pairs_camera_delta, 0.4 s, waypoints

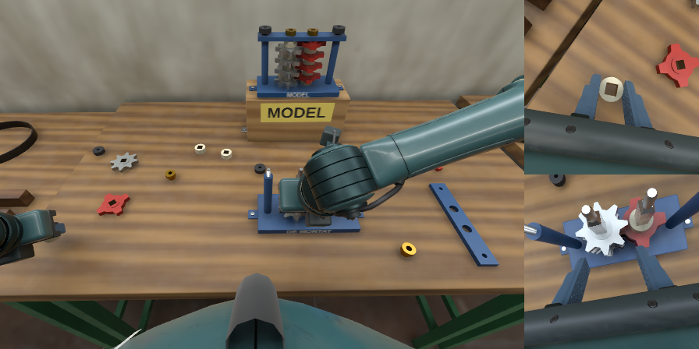R 81 56 472, -1 25 97, 100 -1 1, 61. L -423 113 495, -21 18 96, 93 -27 25, 29. Base. Camera 479, 0 -70 -72

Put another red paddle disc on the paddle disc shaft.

R: position x=+115 y=-21 z=-33 rotation rx=-6.4 ry=-1.9 rz=-2.6 grip=-27 | L: position x=+123 y=-62 z=-37 rotation rx=-0.2 ry=+3.3 rz=+3.3 grip=-28 | base forward=+0 left=+0 turn_left=+0.0
